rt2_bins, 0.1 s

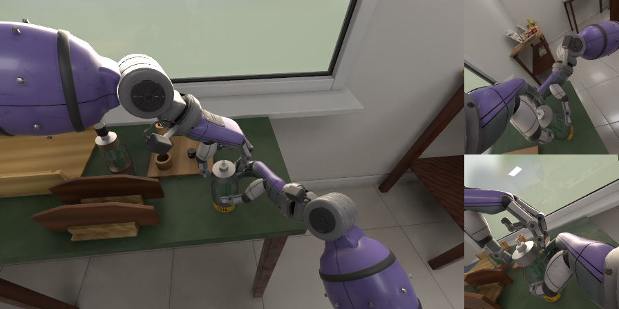R 467 -38 73, 16 88 -45, 98 -17 0, 53, tips 15 12 124, 21 79 125, 4 80 125, -12 78 122. L 466 -35 136, 0 1 -100, -20 98 1, 56, tips 15 -11 125, 23 -82 126, 6 -82 125, -10 -41 62. Base. Camera 174 -11 484, 68 -9 -73, -14 -99 0

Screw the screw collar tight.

0 128 128 128 128 128 128 154 128 128 128 128 128 128 128 128 128 128 128 128 128 128 128 130 128 153 104 128 128 128 128 128 128 128 128 128 128 128 129 128 128 128
